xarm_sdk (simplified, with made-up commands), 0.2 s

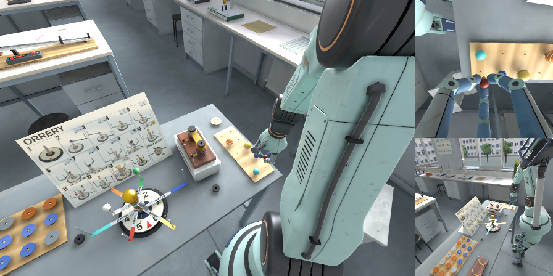R 223 -233 951, 0 0 -100, 87 -50 0, 13, tips 0 -14 147, 13 7 146, -14 8 146. Base. Camera 34 167 1541, 52 -34 -78, -55 -84 0
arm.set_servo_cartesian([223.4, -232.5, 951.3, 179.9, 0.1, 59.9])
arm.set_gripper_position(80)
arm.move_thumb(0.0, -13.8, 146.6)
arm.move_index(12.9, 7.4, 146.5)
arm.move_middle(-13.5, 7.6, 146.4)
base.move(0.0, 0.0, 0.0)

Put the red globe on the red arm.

arm.set_servo_cartesian([242.0, -186.1, 978.3, 179.9, 0.1, 62.4])
arm.set_gripper_position(0)
arm.move_thumb(0.0, -11.7, 145.6)
arm.move_index(9.1, 5.1, 144.7)
arm.move_middle(-10.1, 5.5, 145.0)
